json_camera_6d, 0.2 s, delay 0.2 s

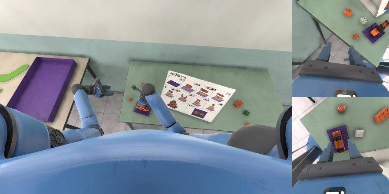R -26 36 835, -17 33 93, 40 -84 38, 47. L -269 -48 885, 65 -2 76, 45 81 -37, 55. Base. Camera 891, 0 -41 -91
{"right": {"position": [-0.026, 0.036, 0.835], "rotation": [-0.900, -0.435, -0.013, 0.399, -0.836, 0.376], "gripper": 0.047}, "left": {"position": [-0.269, -0.048, 0.885], "rotation": [0.612, -0.582, -0.535, 0.451, 0.813, -0.368], "gripper": 0.055}, "base": [0.000, 0.000, 0.000]}

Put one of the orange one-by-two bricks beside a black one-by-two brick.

{"right": {"position": [0.055, 0.013, 0.815], "rotation": [-0.684, -0.721, -0.108, 0.668, -0.679, 0.303], "gripper": 0.047}, "left": {"position": [-0.204, -0.030, 0.899], "rotation": [0.731, -0.282, -0.621, 0.006, 0.913, -0.408], "gripper": 0.055}, "base": [0.000, 0.000, 0.000]}
